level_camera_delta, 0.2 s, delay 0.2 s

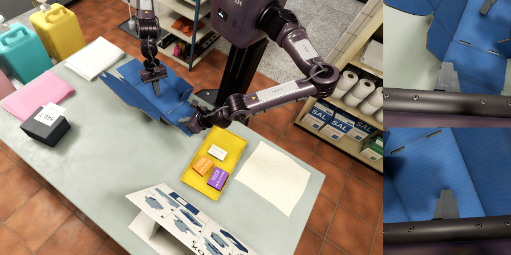R -80 872 720, 17 92 -35, -89 -1 -46, 0. L 37 847 553, -63 70 34, 48 0 88, 0. Base. Camera 1749, 8 85 53, 100 -9 0

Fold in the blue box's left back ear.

R500517501501500500500 L443510461502493503500 B500500500
